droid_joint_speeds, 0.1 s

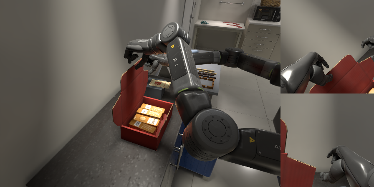R joints 85 46 -83 91 19 -49 98, 688 -220 179, 64 26 -72, 76 -37 54, 36, tips 15 12 124, 15 82 125, 6 44 74, -10 40 66, -21 39 60. L joints 96 14 -65 75 47 -72 43, 642 -4 304, 39 -10 -91, -88 23 -41, 11, tips 15 -28 124, 15 -65 126, 6 -43 75, -10 -40 66, -21 -39 60. Torso joints 378. Base. Camera 368 601 587, 31 -78 -54, -92 -38 2

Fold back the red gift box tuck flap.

[0.00, 0.00, 0.00, 0.00, 0.00, 0.01, 0.00, 0.62, 0.000, 0.000, 0.000, 0.000, 0.000, 0.000, 0.000, 0.000, 0.000, 0.000, 0.000, 0.000, 0.000, 0.000, 0.000, -0.11, 0.04, -0.02, 0.10, -0.08, 0.03, 0.06, 0.88, 0.000, 0.000, 0.000, 0.000, 0.000, 0.000, 0.000, 0.000, 0.000, 0.000, 0.000, 0.000, 0.000, 0.000, 0.000, 0.001, 0.000, 0.000, 0.00]
